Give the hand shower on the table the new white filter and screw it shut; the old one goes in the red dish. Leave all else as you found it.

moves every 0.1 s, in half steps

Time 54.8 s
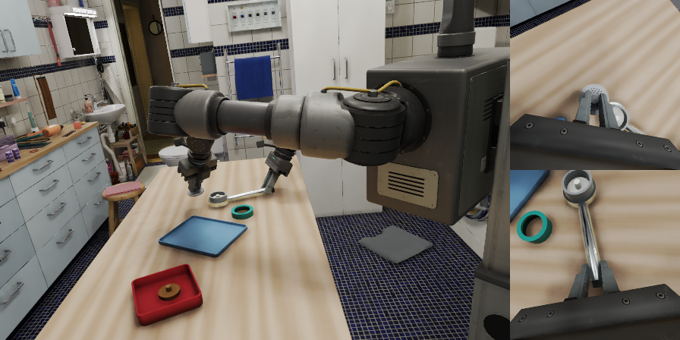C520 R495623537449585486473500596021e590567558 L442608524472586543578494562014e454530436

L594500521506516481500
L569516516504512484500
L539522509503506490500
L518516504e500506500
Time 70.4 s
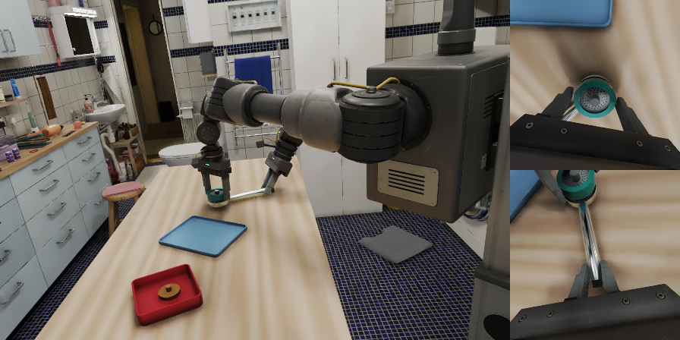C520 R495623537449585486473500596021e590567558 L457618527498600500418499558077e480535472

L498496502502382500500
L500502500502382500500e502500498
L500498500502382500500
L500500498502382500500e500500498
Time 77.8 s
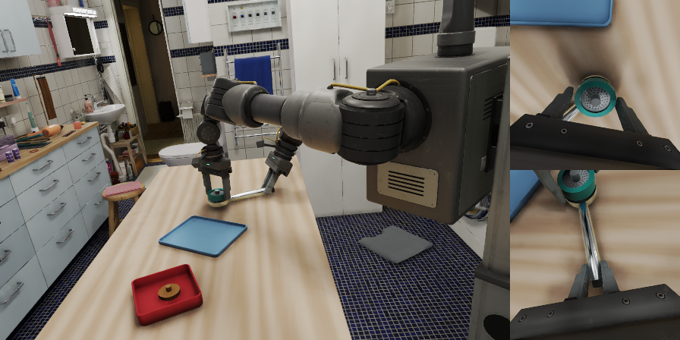C520 R495623537449585486473500596021e590567558 L457618527498600500419499558077e480534472

L500500500502382500500e500502500
L500500498502380500500e498496498
L500500498502380500500e498494498
L502500498502382500500e500498498
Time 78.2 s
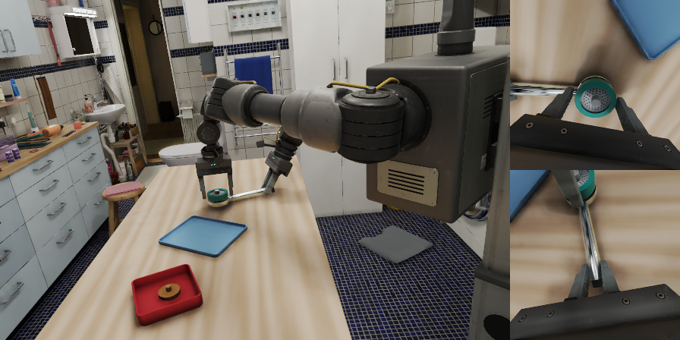C520 R495623537449585486473500596021e590567558 L457618527498600500402498479077e480534471

L502500500502382500500e502500498
L500500500502382500500
L500498500500406500500
L500498500500450500500
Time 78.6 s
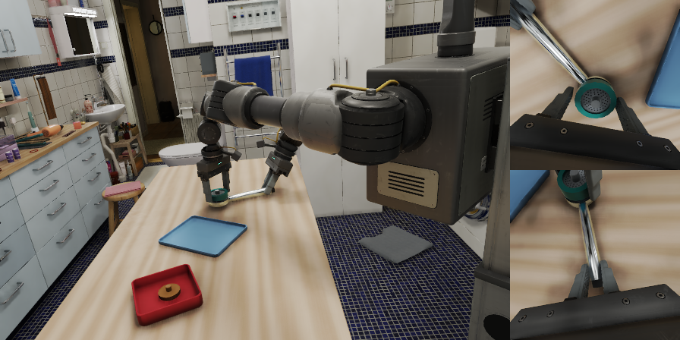C520 R495623537449585486473500596021e590567558 L457618527498600499445499416077e481536472

hold
hold
hold
L500498500500502500484
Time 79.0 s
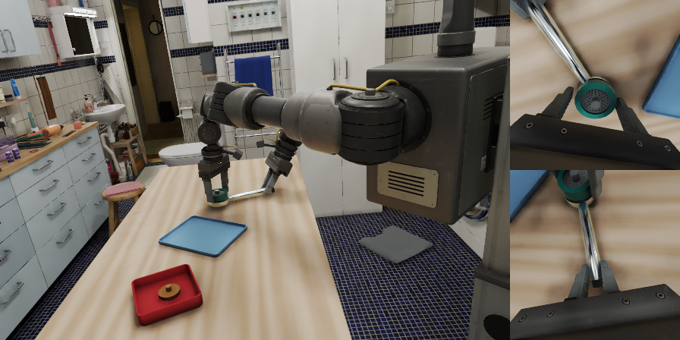C520 R495623537449585486473500596021e590567558 L457618527498600499451499413077e481536472

hold
hold
L500500500
hold
hold
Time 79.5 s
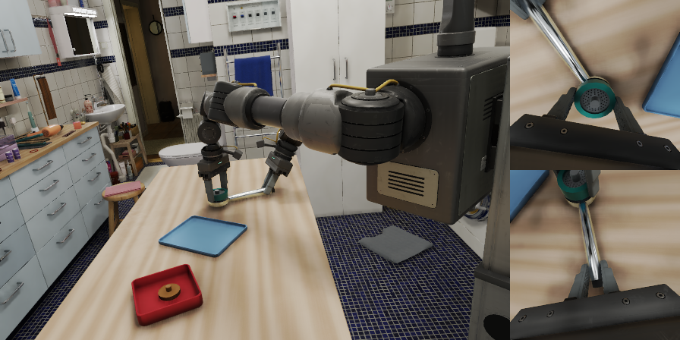C520 R495623537449585486473500596021e590567558 L457618527498600499450499413067e481536472

L500500500500502500492
L500500500500514500500
L500500500500534500500e495486495
L500500500500566500500
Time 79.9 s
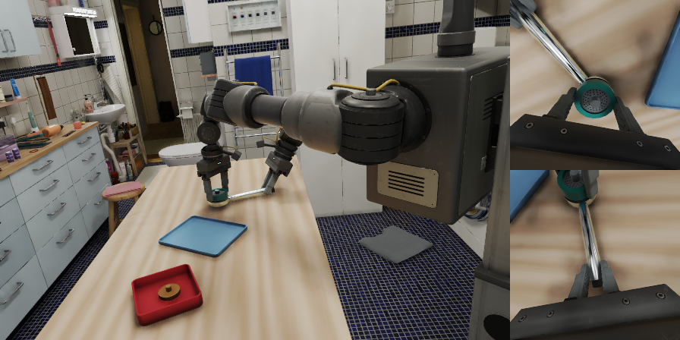C520 R495623537449585486473500596021e590567558 L457618527498600499437499422066e481535472

L502500500498592500500
L502500500498606500500
L502500502498610500500
L502500500498610500500
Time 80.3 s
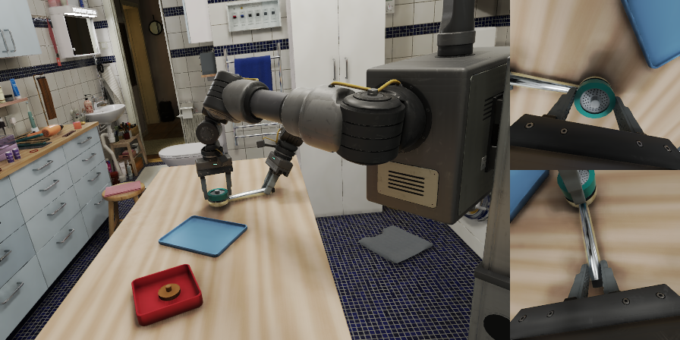C520 R495623538449585486473500596021e591567558 L457618527498600499401498486066e480531471

L502500500498610500500e502494500
L502500500498610500500
L502500502498610500500e502500502
L502500502498610500500e500502502
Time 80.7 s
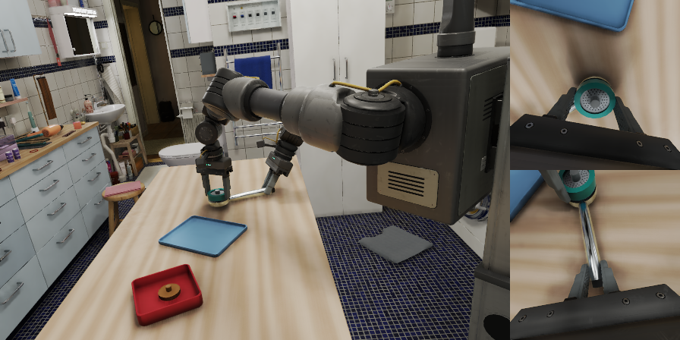C520 R495623537449585486473500596021e591567558 L457618527499600499419499558066e480530471

L502500502498610500500
L502500500498610500500e498498500
L502500500500610500500e498504498
L502500500500612500500
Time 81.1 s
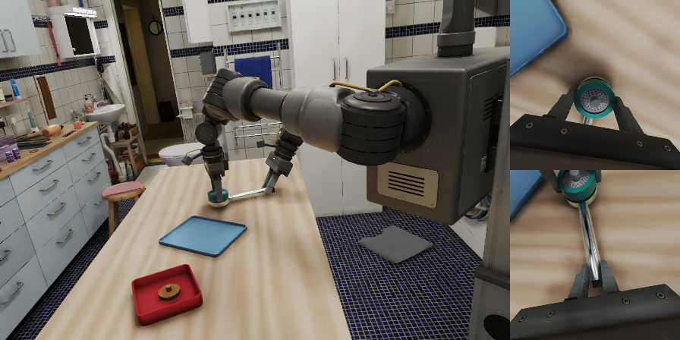C520 R495623537449585486472500596021e590567558 L457618527499600499483500599066e480530471

L502500502498610500500e500502502
L504500502498610500500e503506504
L504500502498610500500e500504502
L502500500498610500500e498500500
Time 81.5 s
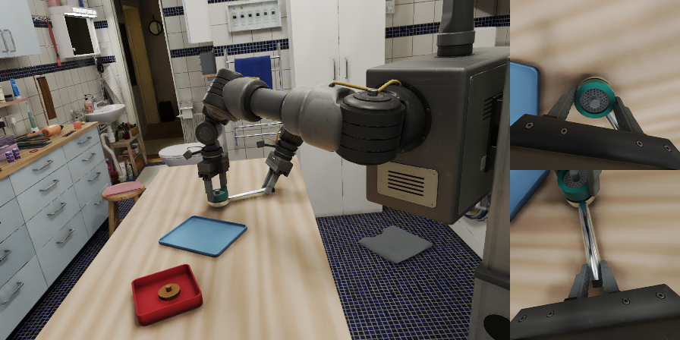C520 R495623537449585486472500596021e590567558 L457618527499600499557501582066e481530471

L502500500498610500500
L502500500498610500500e496500500
L502500500498612500500e496502500
L502500500498610500500e496502500
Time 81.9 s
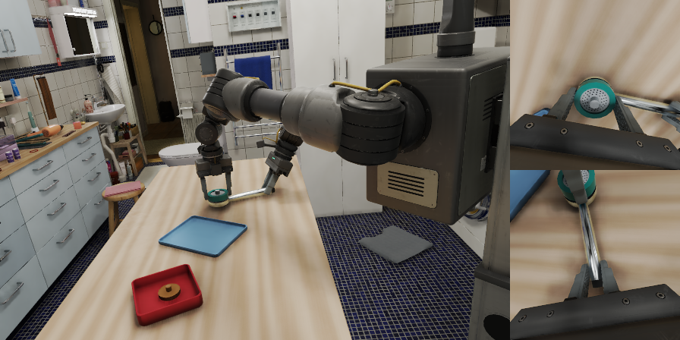C520 R495623537449585486472500596021e590567558 L457619527499600499598501519066e480530471

L502500500498606500500e502500502
L502500500500590500500
L500500500500570502500e498502498
L500500500500550502500
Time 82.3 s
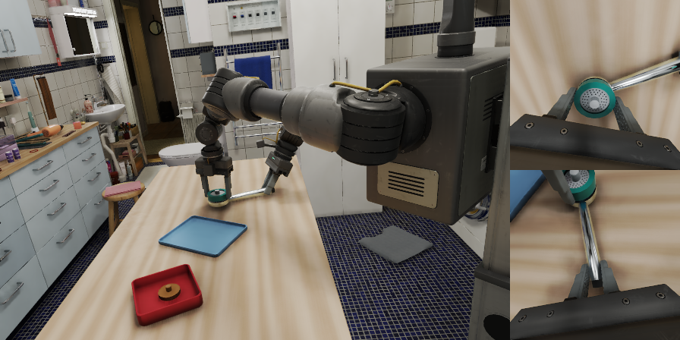C520 R495623537449585486473500596021e590567558 L457619527499600500593501463066e480530471

L500500500498538500500
L502500500498524500500
hold
hold
hold
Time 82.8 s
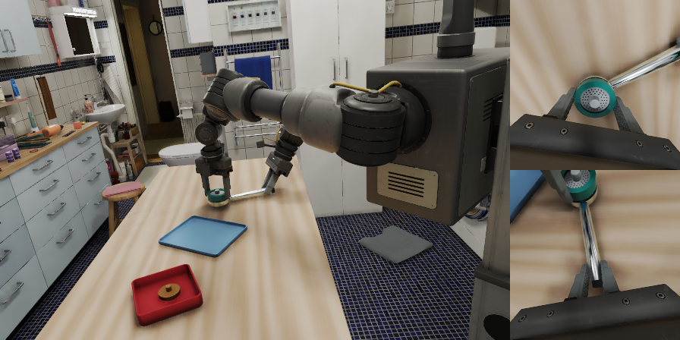C520 R495623537449585486474500596021e590568558 L457619527498600500589501454066e481530471

R500498502500498500529 L504500497500508500524
hold
hold
hold
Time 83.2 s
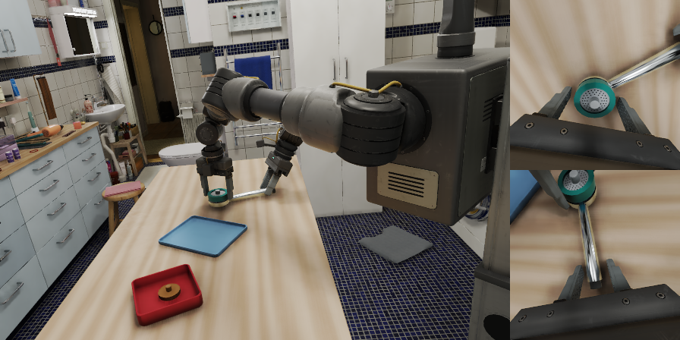C520 R495623537449585486473500596050e590567558 L457619527499600500587501452090e480530471

hold
hold
R500498500 L500496500
R500482500 L500484500
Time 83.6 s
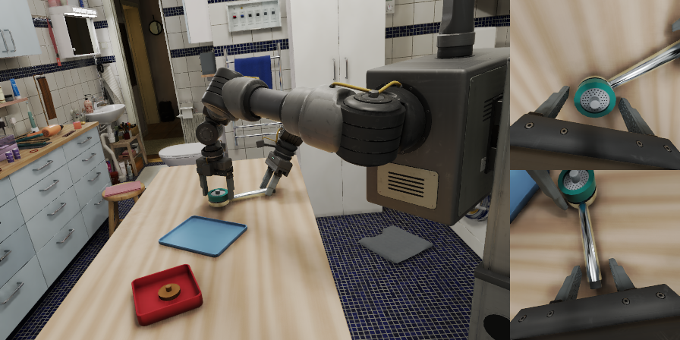C520 R495623537449585486473500596050e590567558 L457619527498600500587501451090e480530471

R500462500 L500466500
R504438500 L500444500
R509422505 L495430495
R526414521e521432529 L476424479505500505500
